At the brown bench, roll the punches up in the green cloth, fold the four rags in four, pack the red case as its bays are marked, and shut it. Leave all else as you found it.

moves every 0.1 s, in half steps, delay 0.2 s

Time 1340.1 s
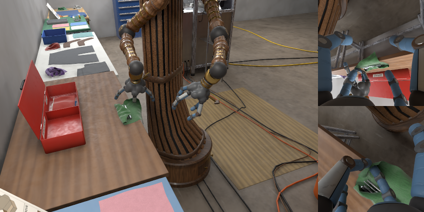C531 R455676576486589543500544410000t500489677i616500677m499508675r385500677e444589644 L528666526445582515537540416119t500570679i570500679m500431679r431500679e588592617

hold
R506516500
R509532499t500504498m501494497
R506524500t500503498m501496498
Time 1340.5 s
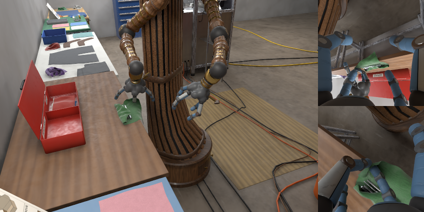C531 R455676576486589543500544410000t500489677i616500677m499508675r385500677e444589645 L528666526445582515537540416119t500570679i570500679m500431679r431500679e588592617

R502508501
Rt500501499i508500496m501499499r492500496
Rt500497501i520500489m501505502r481500489
Rt500494502i522500487m501509503r477500486
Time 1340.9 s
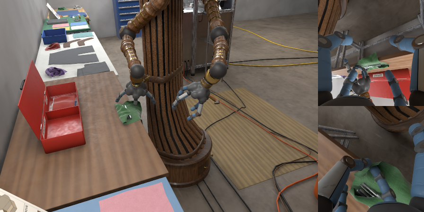C531 R456681575486589544500544410000t500489677i616500677m499508675r385500677e445591643 L528666526445582515537540416119t500570679i570500679m500431679r431500679e588592617

Rt500494502i520500487m500509503r481500487
Ri513500489r487500490
Rt500497500m500504501r492500493
Rt500496500m500505500r495500496
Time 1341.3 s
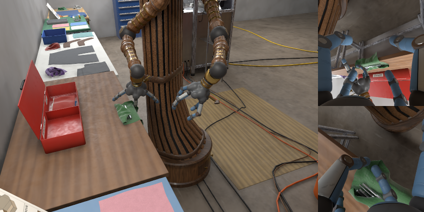C531 R457681575486589543500544410012t500483679i638500664m500516678r362500664e445591643 L528666526445582515537540416119t500570679i570500679m500431679r431500679e588592617

Rm500504500
Ri501500500
Rt500497500i500500501m500503500
R499500502t500495500i500500501m500504500
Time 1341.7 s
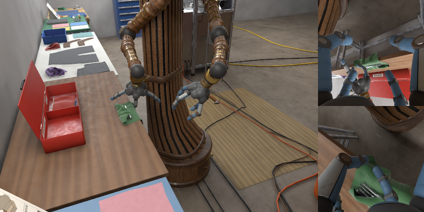C531 R457681575486589543500544410022t500479679i645500657m500521678r354500657e445591643 L528666526445582515537540416119t500570679i570500679m500431679r431500679e588592617

Rt500496500
hold
Rt500498500m500503500
R501500503t500496500i501500499m500505500
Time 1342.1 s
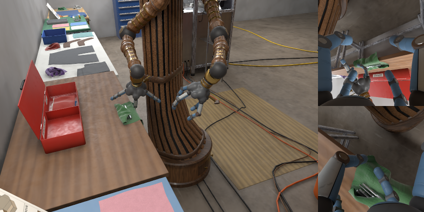C531 R456681575486589543500544410029t500475679i646500657m500524678r354500657e445591643 L528666526445582515537540416119t500570679i570500679m500431679r431500679e588592617

hold
hold
Ri502500498
hold
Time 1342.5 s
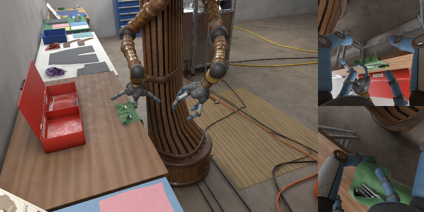C531 R457681575486589543500544410038t500471679i644500659m500529678r354500657e445591643 L528666526445582515537540416119t500570679i570500679m500431679r431500679e588592617

hold
hold
R499498502
R499494502
R499486502e499486497 L499500502e491480495
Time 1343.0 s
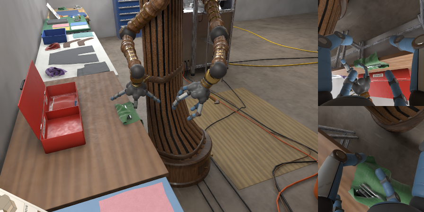C531 R457681575486589543500544410040t500470679i644500659m500530679r354500657e445591643 L528666526445582515537540416119t500570679i570500679m500431679r431500679e588592617

R499476502e499474497 Le488466493
R499470502e500468496 Le484458492
R501468503e499468497 Le484458492
R501464503e499464497 Le483452489
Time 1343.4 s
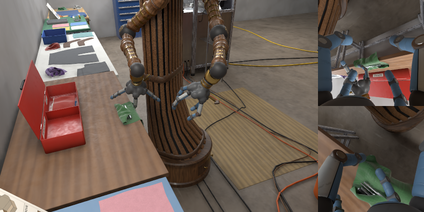C531 R456678575486589543500544410040t500470679i644500659m500530679r354500657e445588643 L528666526445582515536540416119t500570679i570500679m500431679r431500679e587588616

R499462502e501464498 Le479448488
R499462502e501464498 Le477446487
R499466502e499468497 Le478450485
R501472503e499474497 L500498504e478456485
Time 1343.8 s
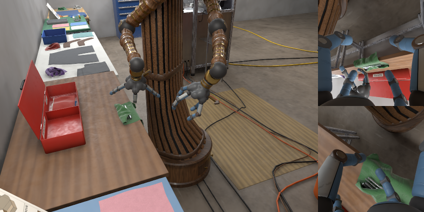C531 R456670575486589543500544410040t500470679i644500659m500530679r354500657e445581643 L528666526445582516536540416119t500570679i570500679m500431679r431500679e584579614

R501478503e501480498 L501496503e481464489
R499486502e499488497 Le486474491
R499494502
hold
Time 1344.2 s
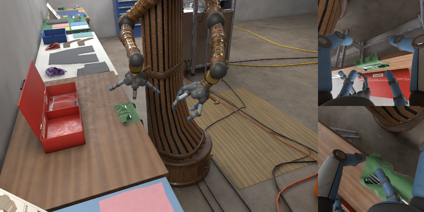C531 R456664575486589543500544410040t500470679i644500659m500530679r354500657e445574643 L528666526445582516536540416119t500570679i570500679m500431679r431500679e580570612

hold
hold
R502496494496486499500t500498500m500501500
R502496488493472495500t500497500m500503500
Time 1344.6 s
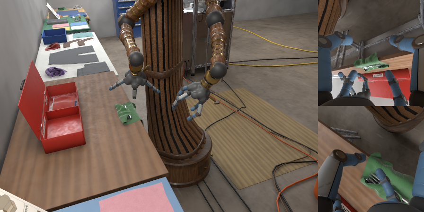C531 R456664575486589543500544410040t500470679i644500659m500530679r354500657e445574643 L528666526445582515537540416119t500570679i570500679m500431679r431500679e579569611

R501496485491468495500t500497500
R501496485491468495500t500497500m500503500
R501494485491468495500m500503500
R504494484491468495500t500497500m500503500e492486505
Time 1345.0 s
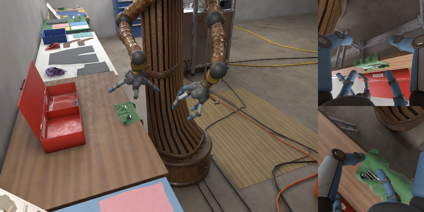C531 R457663572481591537516540410045t500468679i644500659m500532679r354500657e441570642 L528666526445582515537540416119t500570679i570500679m500431679r431500679e579569611

R504494484491468495500m500503500e509498516
R503496486491468496500t500497500m500503500e517504523
R501496485491468496500m500503500e518504526
R501496485491468495500t500497500m500503500e518502526
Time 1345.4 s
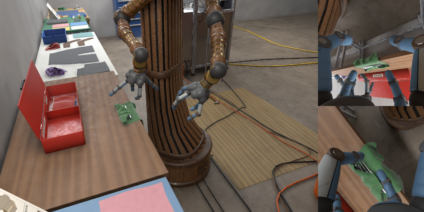C531 R457663568477594527540534415051t500464679i644500659m500535679r354500657e439567644 L528666526445582515537540416119t500570679i570500679m500431679r431500679e579569611

R501496485491468495500t500497500m500503500e518500526
R501496485491468496500t500497500m500503500e514498525
R499496485491468496500t500497500e500486517
R501496485491468495500t500497500m500503500e488476510
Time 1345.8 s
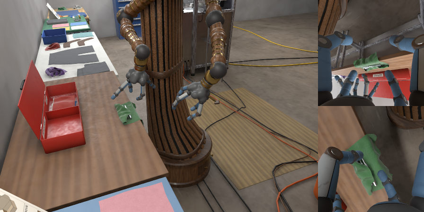C531 R457662564476596515561527425058t500461679i644500659m500539679r354500657e443567649 L528666526445582515537540416119t500570679i570500679m500431679r431500679e579568611

R501494485491468495500e491478514
R499494485491468495500t500497500m500503500e493478514
R499496485489468494500m500503500e498480516
R500496487491470495500e493478512
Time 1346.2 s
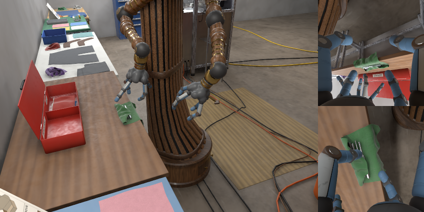C531 R457661560477597503578520441065t500458679i644500659m500542679r354500657e442563653 L528666526445582515537540416119t500570679i570500679m500431679r431500679e579569611

R500496494494482498500
hold
hold
hold
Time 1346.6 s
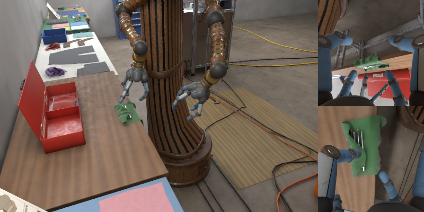C531 R458661556480598493589515458070t500456679i644500659m500545679r354500657e441558655 L528666526445582515537540416119t500570679i570500679m500431679r431500679e579569611

Rt500496501i501500498m500503501r502500501
Rt500481505i493500506m500519505r510500508
Rt500461505i483500512m500538505r522500515
Rt500448500i474500515m500555500r530500518
Rt500456496i478500512m500544496r526500514
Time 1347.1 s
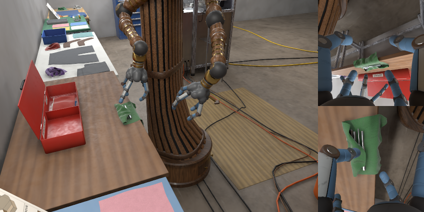C531 R457661556480598493589515457082t500449681i641500662m500550681r357500660e441558655 L528666526445582515537540416119t500570679i570500679m500431679r431500679e579569611

Rt500475495i483500507m500528494
Rt500490497
Rt500496498
Rt500498499
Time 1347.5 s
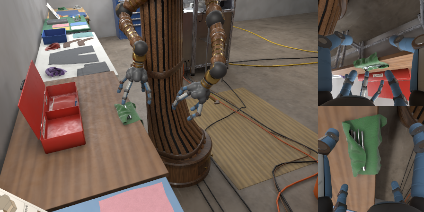C531 R457661556480598493589515457192t500393680i614500678m500605680r388500678e441558655 L528666526445582515537540416119t500570679i570500679m500431679r431500679e579569611

Rm500501500r501500500
R491506495503500493500t500509500i494500500m500494500r506500500e499508491
R473516481508500479500t500513500i489500500m500488500r512500500e499518480
R460522470511500472500t500512500i488500500m500488500r511500500e498528471
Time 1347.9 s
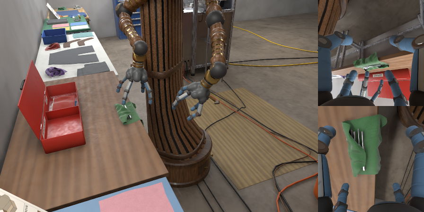C531 R457661556480598493589515457195t500390679i610500679m500609679r390500679e441558655 L528666526445582515537540416119t500570679i570500679m500431679r431500679e579569611

R455522466510500467500t500508500i489500500m500489500r511500500e501538462
R454522468510500467500t500488500i511500500m500512500r489500500e505544457
R456522469510500467500t500487500e507548447
R470534476507500475500r489500499e522560453
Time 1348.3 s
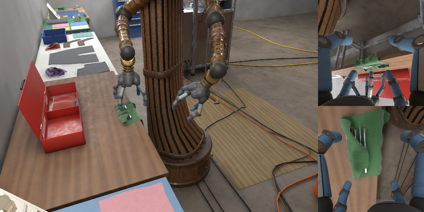C531 R451665551499600500591501458171t500404679i596500679m500595679r404500679e441564650 L528666526445582515537540416119t500570679i570500679m500431679r431500679e579569611

R490554492t500497500e543568471
R509552504500500500500e538548489
R520524510e522520500
R523504513
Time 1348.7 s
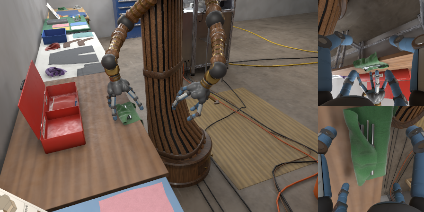C531 R444674546518598506590486458195t500391679i610500679m500610679r391500679e446576642 L528666526445582515537540416119t500570679i570500679m500431679r431500679e580569612

R524498511
R522496510
R516492508
R514488507
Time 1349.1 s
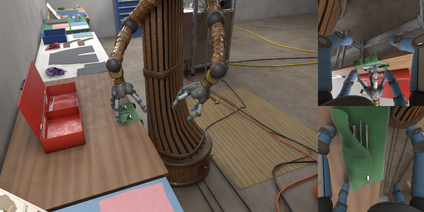C531 R449677548517598505590487458195t500390679i610500679m500610679r391500679e450579643 L528666526445582515537540416119t500570679i570500679m500431679r431500679e580569611

R512486507
R511490506
hold
hold
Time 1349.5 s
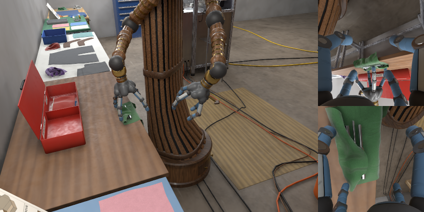C531 R452675549516598505590487458195t500390679i610500679m500610679r391500679e451578645 L528666526445582515537540416119t500570679i570500679m500431679r431500679e579569611

hold
R499498502
R503498503
R509498505
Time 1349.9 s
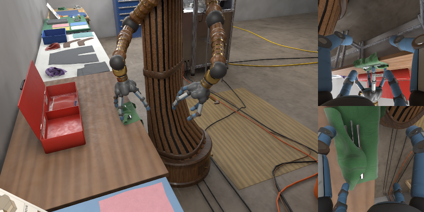C531 R453675549517598506590487458195t500390679i610500679m500610679r391500679e451578646 L528666526445582515537540416119t500570679i570500679m500431679r431500679e579569611

R512496507
R514496507
R516498508
R518500509e492492499
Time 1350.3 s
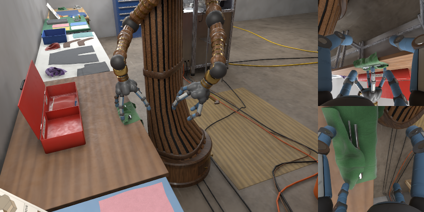C531 R455674550517598505590487458195t500390679i610500679m500610679r391500679e451578646 L528666526445582515537540416119t500570679i570500679m500431679r431500679e579569611

R518500509e487488500
R518498509
R519500507
R518500509e490492498
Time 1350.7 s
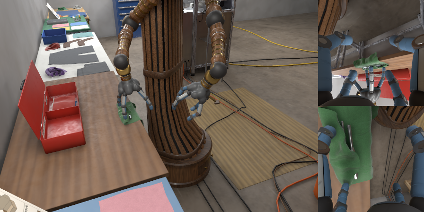C531 R458674551516599506590488458195t500390679i610500679m500610679r391500679e450576648 L528666526445582515537540416119t500570679i570500679m500431679r431500679e579568611

R516500508e484488496
hold
hold
R499498502
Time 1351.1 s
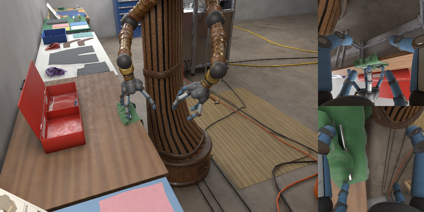C531 R462674552516599506590488458195t500390679i610500679m500610679r390500679e449574648 L528666526445582515537540416119t500570679i570500679m500431679r431500679e580569611

hold
R511490506
R529474513e487482506
R533474514497500507500t500503500i497500500m500497500r502500500e478472507
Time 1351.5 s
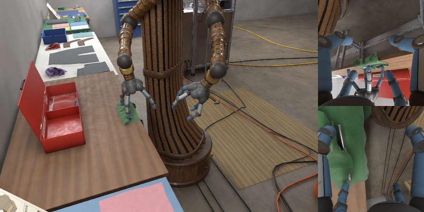C531 R462674552517598506590487458195t500390679i610500679m500610679r390500679e449574648 L528666526445582515537540416119t500570679i570500679m500431679r431500679e580569611

R521490512494500521500t500509502i486500504m500486504r513500504e477470504
R510504508489500528500t500502500i498500500m500498500r502500500e478474500
R506508507488500532500t500502499i498500499m500498499r503500499e489486502
R506508507488500532500t500506499i496500498m500495498r505500498e499498502
